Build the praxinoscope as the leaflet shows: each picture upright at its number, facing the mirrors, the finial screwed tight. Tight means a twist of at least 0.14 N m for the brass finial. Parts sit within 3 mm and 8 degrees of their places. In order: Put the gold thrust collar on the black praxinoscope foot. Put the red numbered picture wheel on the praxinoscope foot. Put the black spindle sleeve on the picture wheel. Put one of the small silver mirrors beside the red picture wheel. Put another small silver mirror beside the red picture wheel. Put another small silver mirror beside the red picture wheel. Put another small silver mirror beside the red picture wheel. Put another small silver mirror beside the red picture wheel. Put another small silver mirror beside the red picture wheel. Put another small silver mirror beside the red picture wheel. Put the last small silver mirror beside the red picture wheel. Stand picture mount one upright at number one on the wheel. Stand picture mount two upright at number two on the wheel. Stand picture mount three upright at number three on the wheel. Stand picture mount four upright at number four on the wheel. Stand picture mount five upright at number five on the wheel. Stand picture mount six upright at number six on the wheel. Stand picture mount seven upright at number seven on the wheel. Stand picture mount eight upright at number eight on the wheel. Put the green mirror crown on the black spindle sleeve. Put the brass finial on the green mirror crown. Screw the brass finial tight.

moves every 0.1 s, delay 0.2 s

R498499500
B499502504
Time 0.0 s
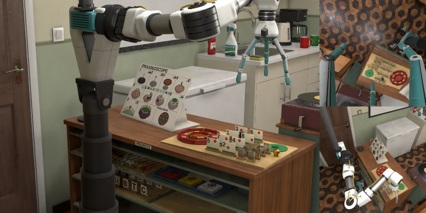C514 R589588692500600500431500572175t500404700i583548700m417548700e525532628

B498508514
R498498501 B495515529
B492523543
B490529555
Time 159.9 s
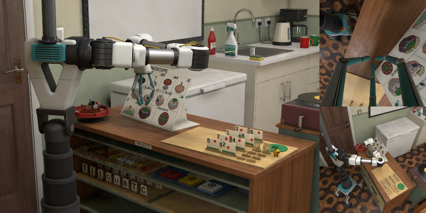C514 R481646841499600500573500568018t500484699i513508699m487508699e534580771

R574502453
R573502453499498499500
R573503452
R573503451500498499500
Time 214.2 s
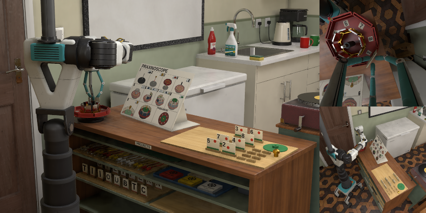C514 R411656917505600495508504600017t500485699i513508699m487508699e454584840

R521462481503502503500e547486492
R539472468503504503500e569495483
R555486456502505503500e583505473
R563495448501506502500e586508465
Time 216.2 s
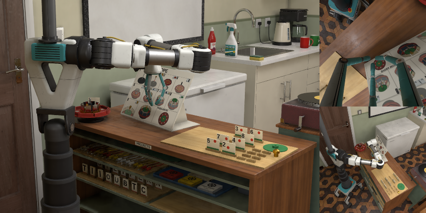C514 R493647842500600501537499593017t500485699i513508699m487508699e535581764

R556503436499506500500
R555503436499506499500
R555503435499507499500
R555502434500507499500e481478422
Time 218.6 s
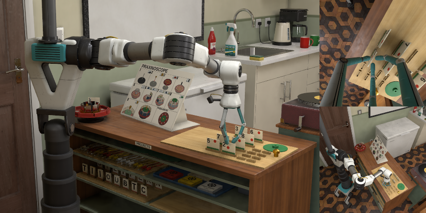C514 R568664747500600500565500576017t500485699i513508699m487508699e511559680

hold
hold
hold
hold
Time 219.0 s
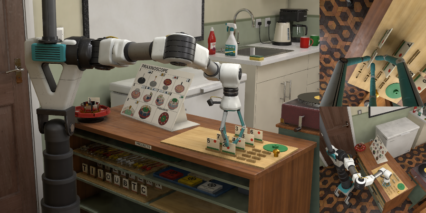C514 R568666747500600500565500576017t500485699i513508699m487508699e512559680

hold
hold
hold
R499499501
hold
R499499502
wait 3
Rt500502500i498499500m501499500
Rt500505500i496498500m503498500
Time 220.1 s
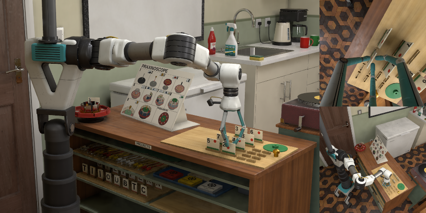C514 R568666747500600500565500576017t500485699i513508699m487508699e512559681

Ri496498500
Rt500505500i496497500m503498500
Rt500505500i496497500m503498500
Rt500505500i496497500m503498501
Rt500499500i500499500m503498501
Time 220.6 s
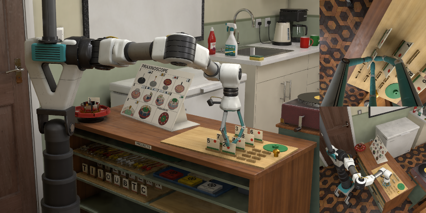C514 R568666747500600500565500576008t500490699i509505699m490506699e512559681

Ri501500500m504497500
Rm506496499
Rt500507498i493496497m505496497
Rt500513496i487493495m509494495
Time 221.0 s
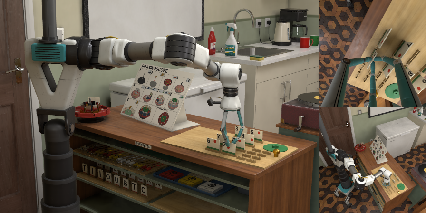C514 R568666747500600500565500576005t500490700i508505700m493504700e512559681

Rt500516494i483490493m513492493
R499497500i485490493m513490493e502505501
R499492500t500513495m514491493
R499484500
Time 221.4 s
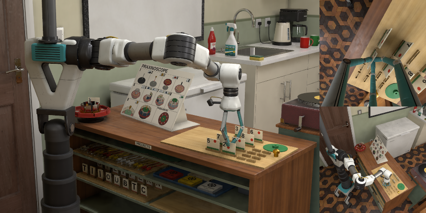C514 R568666747500600500565500576000t500493699i505504699m496504699e512559681

R498470500
R498456501
R495441505e494495495
R491432511500501501500e497496498
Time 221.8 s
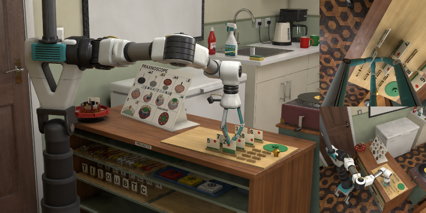C514 R568662747500600500565499576000t500493699i505504699m496504699e511559679

R478441528e504499505
R466458545499502501500e513501514
R455477560e521503523
R451489566499502500500e526507529
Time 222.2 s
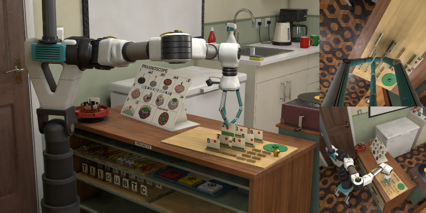C514 R566644750500600501566499575000t500493699i505504699m496504699e509557677

R448494568
R447496568500502500500
R446497568
R445497568501502501500
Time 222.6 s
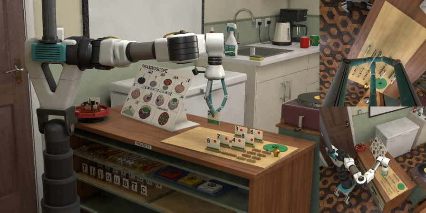C514 R552638770500600500567500574000t500493699i505504699m496504699e516559685

R444497567501502501500
R444497566501502501500
R443497565501502500500
R443497565500502500500
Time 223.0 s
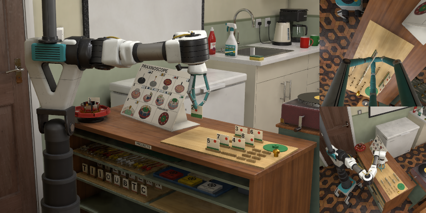C514 R536637792500600500569500573000t500493699i505504699m496504699e526562700

R442497565500502500500
R442497564500502501500
R441497564501502501500e508526581
R441497563501502500500e501522584
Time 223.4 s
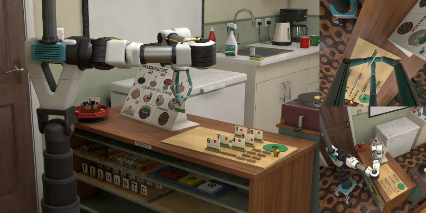C514 R519637813500600499570500571000t500493699i505504699m496504699e535570723

R440497562501502500500e495518584
R439497562501502500500
R439497561501502500500
R439497561501502500500
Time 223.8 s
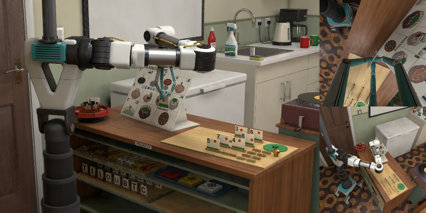C514 R501636833500600500572501570000t500493699i505504699m496504699e537578751

R438497560501502500500
R437498560501502500500e465506577
R437497559501502500500e462493573
R437497559501502500500e458490569
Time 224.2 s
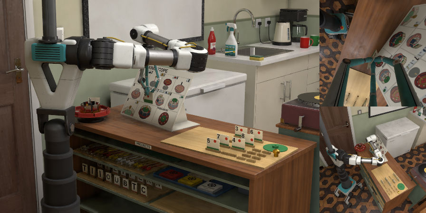C514 R483636854500600500573501568000t500493699i505504699m496504699e531583779

R437497558501502500500e454491565
R436498558501502500500
R436498557501502500500
R435498557501502500500
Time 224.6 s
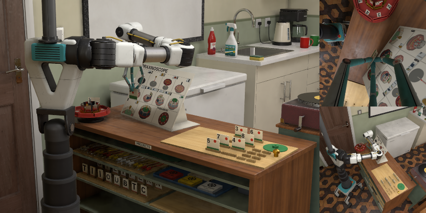C514 R464636873500600499575501566000t500493699i505504699m496504699e518581802

R435498556501502500500
R436500555501502500500
R442510549
R451523540502502499500e445504529
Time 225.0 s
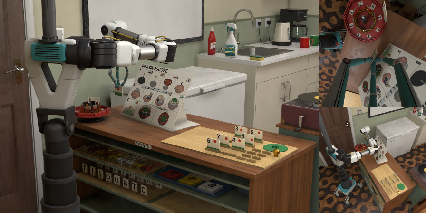C514 R444635892499600499576501565000t500493699i505504699m496504699e500580821

R467535526
R482541513
R493535504
R499525500
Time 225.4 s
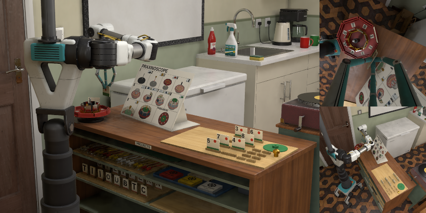C514 R428641906500600499578500563000t500493699i505504699m496504699e481581832

R499514499
R499507499
hold
hold
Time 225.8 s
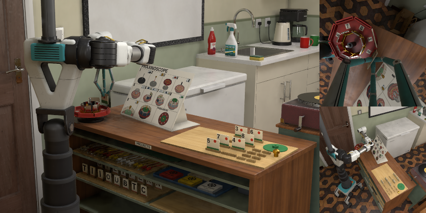C514 R427651908500600500578500563000t500493699i505504699m496504699e480585832

hold
hold
hold
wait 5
R499499498
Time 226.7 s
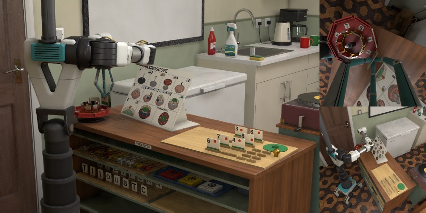C514 R427652908500600500578500563000t500493699i505504699m496504699e480586832

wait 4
R498500498501499500500
R498501498502499499500
R498502498
R498503499
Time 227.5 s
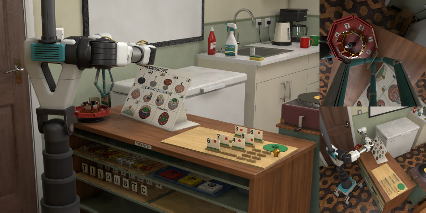C514 R427652907500600501578499563000t500493699i505504699m496504699e480586832

R499504499501500500500
R499504499
R499505499
R499507499
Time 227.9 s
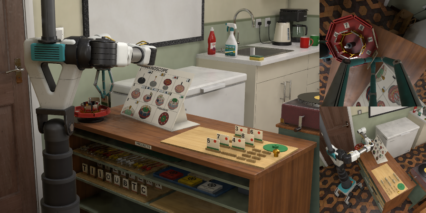C514 R427653907501600502577498564000t500493699i505504699m496504699e481587832

R499508499
R499508499
R499506499
hold
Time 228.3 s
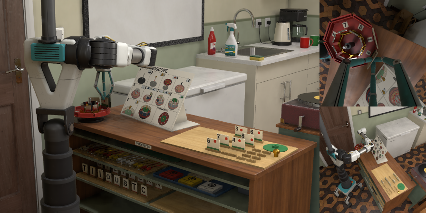C514 R427655907501600503577498563000t500493699i505504699m496504699e481588831

hold
R498500499
hold
hold
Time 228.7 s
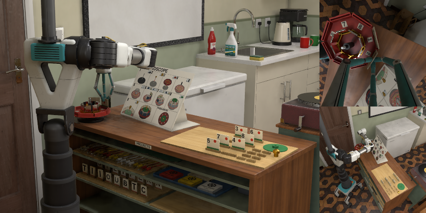C514 R427657907501600503577498563000t500493699i505504699m496504699e481589831

hold
Rt500509496i489493495m510493495
Rt500503499i496498499m503498499
Rt500499500i501500500m499500500
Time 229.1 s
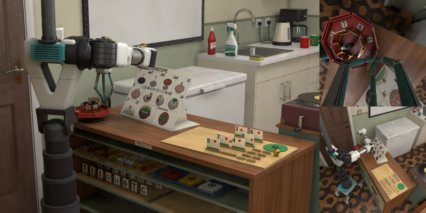C514 R427657907501600503577498563000t500493699i505504699m496504699e481589831

Rt500499500i501500500m499501500
Rt500499500i502501500m499501500
Rt500498500i502501500m498501500
Rt500495500i505503500m494503500
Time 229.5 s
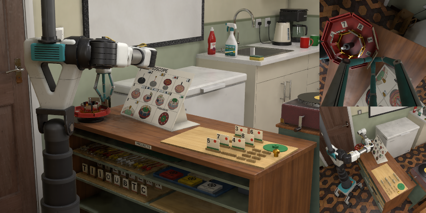C514 R427657907501600503577498563003t500491699i506505699m495505699e481589831

Rt500494500i506502500m493502500
Rt500497500
Rt500499500
hold
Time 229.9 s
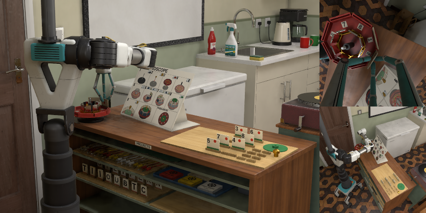C514 R427657907501600503577498563014t500486699i511508699m489507699e481589831

R500499500
hold
R500498500
R500496500
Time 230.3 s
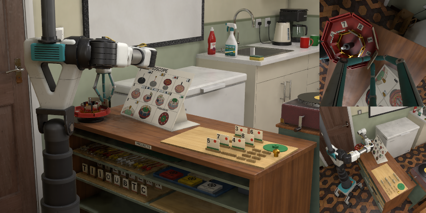C514 R427657907501600503577498563017t500485699i513508699m487508699e481589831

R500489500
R500480499499500500500
R503468495e505481501
R509461488498500500500e513480497
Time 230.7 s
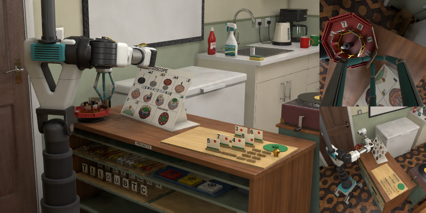C514 R427656908501600503577498563017t500485699i513508699m487508699e481589831

R523466472498499500500e532485486
R537479456e550497473
R548491444498498500500e562502462
R554498439
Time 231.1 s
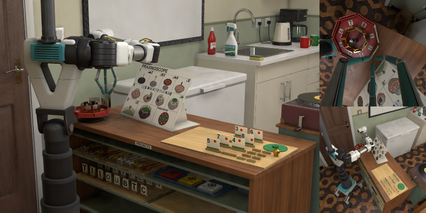C514 R431645903500600501577499564017t500485699i513508699m487508699e485584830

R556500438499498500500
R556501439499498500500
R557501440499498500500
R558501442499498500500
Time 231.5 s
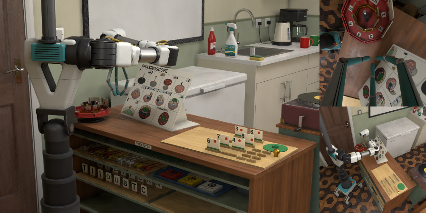C514 R448645884500600501576499565017t500485699i513508699m487508699e505585817

R560501444499498500500
R562502445499498500500e544494430
R563502447499498500500e539491428
R564502448499498500500
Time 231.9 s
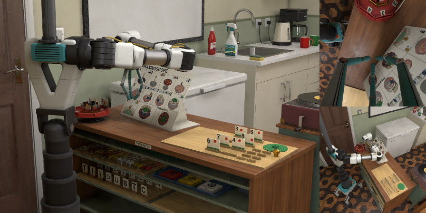C514 R466645866500600501574500567017t500485699i513508699m487508699e521586797

R565503450499498500500
R566502451499498499500
R567503453499498499500
R568503455499498499500
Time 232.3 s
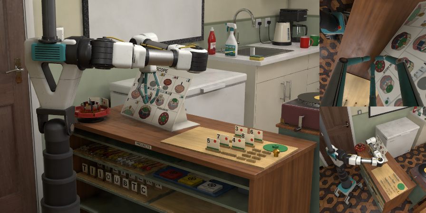C514 R487647849499600501573500569017t500485699i513508699m487508699e533583773

R570503457499498500500
R571503458500498500500
R572503460500498500500
R573503461500498499500
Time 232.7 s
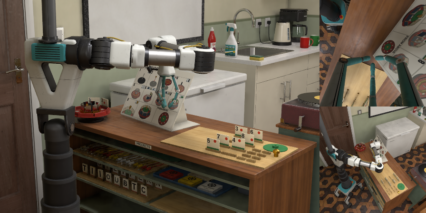C514 R509648835499600500571500570017t500485699i513508699m487508699e537579750

R574503463500498499500
R574503465500498499500
R575504467500498499500
R576504469500498499500
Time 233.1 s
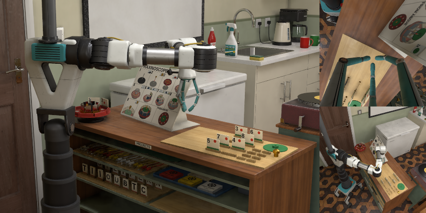C514 R532650823499600500569500572017t500485699i513508699m487508699e537574732

R577504471500498499500
R577504472500498499500
R578504473500498499500
R577505475500498499500
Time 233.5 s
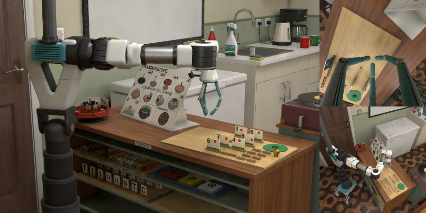C514 R556651813499600500568500574018t500485699i513508699m487508699e535571723

R571506479500498499500
R562508482
R545512487
R528516492500499499500
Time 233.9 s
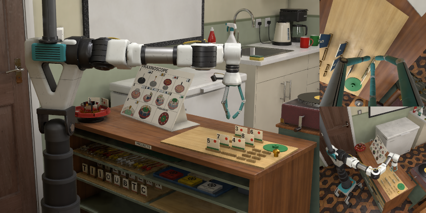C514 R580653805499600500566501575018t500485699i513508699m487508699e535571724

R513519496
R505519497
R501518498
R499515499500500499500
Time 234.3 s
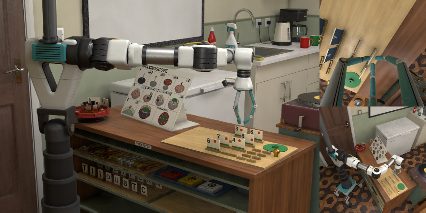C514 R590659802499600500565501576018t500485699i513508699m487508699e536573727

R499512500
R498509500
R498507499
R498504499
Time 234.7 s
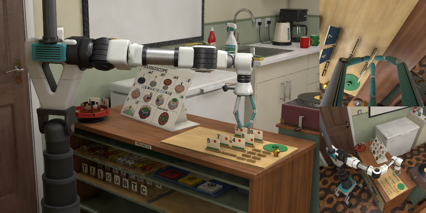C514 R590664802500600500565500576018t500485699i513508699m487508699e536574728

hold
hold
hold
hold
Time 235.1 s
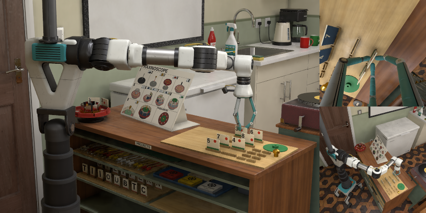C514 R590666802500600500565500576018t500485699i513508699m487508699e536575728

hold
Rt500505500i496497500m504498500
hold
Rt500505500i496498500m504498500
Rt500505500i496498500m504498500
Rt500505500i496498500m504498500
Rt500499500i496497500m504497500
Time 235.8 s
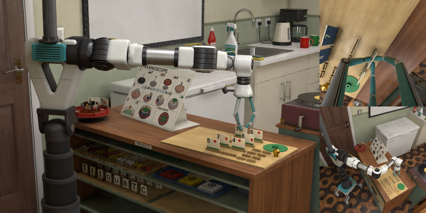C514 R590666802500600500565500576008t500490699i509505699m491506699e536575728

Rt500499500i500499500m504496500
Rt500502499i499499499m501498499
Rt500508498i493496497m506496497
Rt500512495i487492494m511493494
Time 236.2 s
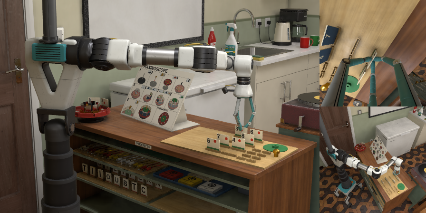C514 R590666802500600500565500576004t500490700i506504700m494504700e536575728

Rt500514495i484490493m515490493
Rm515490493
R499495499
R499489499
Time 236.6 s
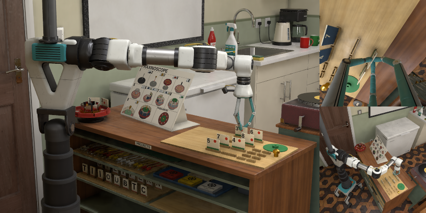C514 R590666802500600500565500576000t500493699i505504699m495504699e536575728

R499477499m514490493
R498464500
R496449501
R491435501500501500500
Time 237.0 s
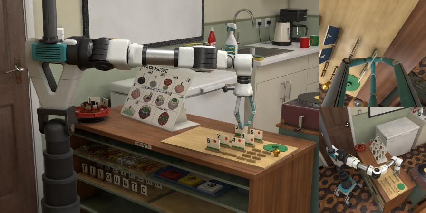C514 R590664802500600500565500576000t500493699i504504699m496504699e536574728

R478435505500503500500
R457448511500507500500
R438466517500510500500
R425481521500511500500
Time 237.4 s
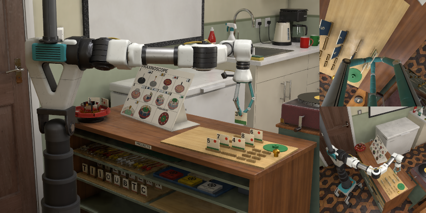C514 R588646803500600500566500575000t500493699i504504699m496504699e536572725

R421490523500512500500
R419495525500512501500
R419496527500513501500
R419497528500513501500
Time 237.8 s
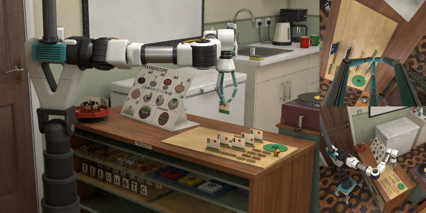C514 R568638809501600500574499567000t500493699i504504699m496504699e535570722

R419497530500513501500
R420497531500513501500
R421497532500513501500
R422497534500513501500e503516547
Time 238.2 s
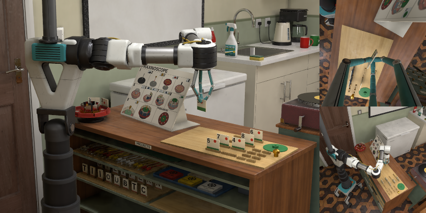C514 R543637819501600500583499556000t500493699i504504699m496504699e536572727

R422496535500513501500e501514553
R423496537500513501500
R424496538500513501500
R424497539500513501500
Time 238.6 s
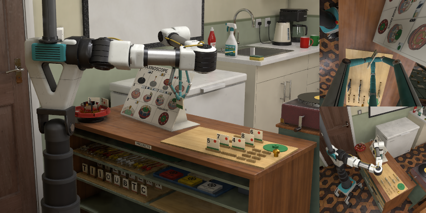C514 R519637830500600500590500544000t500493699i504504699m496504699e538577741

R425497540500513500500
R426497542500513500500
R427497543501513500500e475512572
R427497544501513500500e472500570
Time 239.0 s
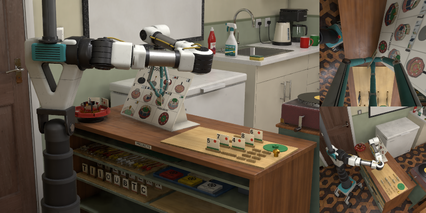C514 R496636843500600500595500531000t500493699i504504699m496504699e535582763

R428497545501513501500e468494568
R428498546501513501500e465485565
R430498548501512500500e460484564
R431498549501512500500e455487562
